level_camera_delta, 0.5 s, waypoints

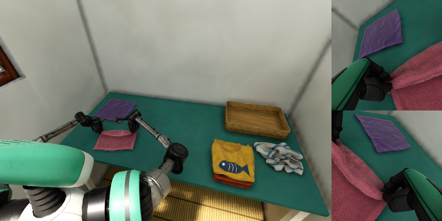R -258 795 782, -10 99 -10, -25 7 97, 0, tips 16 49 120, 21 60 126, 3 56 125, -12 50 122, -28 52 110. L -472 794 784, 1 100 -6, 3 -6 -100, 0, tips 18 -47 122, 21 -61 127, 3 -52 124, -13 -49 122, -27 -50 110. Base. Camera 1651, -2 62 78, 100 4 0

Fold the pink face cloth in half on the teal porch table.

R500505487499500500500t505528483i498474488m501489494r500500500 L500504487499500500500t503468480i498529487m502508495r500499500l500500500 B500500500
